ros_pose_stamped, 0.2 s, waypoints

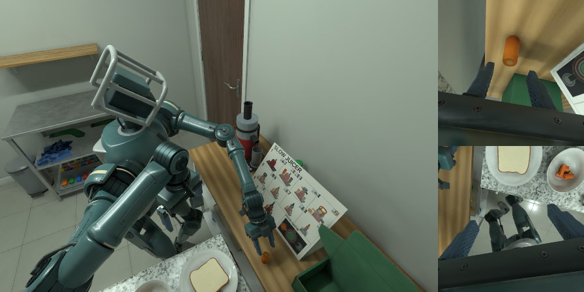R 299 -258 405, 0 -1 -100, -45 -89 0, 110. L 556 -175 88, 31 -40 -86, 79 62 0, 52. Base. Camera 476 -579 939, -16 75 -65, 98 18 -4
right_pose: {position: {x: 0.2992, y: -0.2581, z: 0.4050}, orientation: {x: 0.972, y: -0.234, z: 0.003, w: 0.002}}
right_gripper: {position: 0.1100}
left_pose: {position: {x: 0.5557, y: -0.1750, z: 0.0876}, orientation: {x: 0.421, y: 0.869, z: -0.115, w: 0.234}}
left_gripper: {position: 0.0525}
base: {forward: 0.0000, left: 0.0000, turn_left: 0.000}

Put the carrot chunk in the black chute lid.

right_pose: {position: {x: 0.2998, y: -0.2582, z: 0.4045}, orientation: {x: 0.973, y: -0.232, z: 0.002, w: 0.003}}
left_pose: {position: {x: 0.5589, y: -0.1818, z: 0.0683}, orientation: {x: 0.425, y: 0.868, z: -0.112, w: 0.230}}
base: {forward: 0.0000, left: -0.0001, turn_left: 0.000}
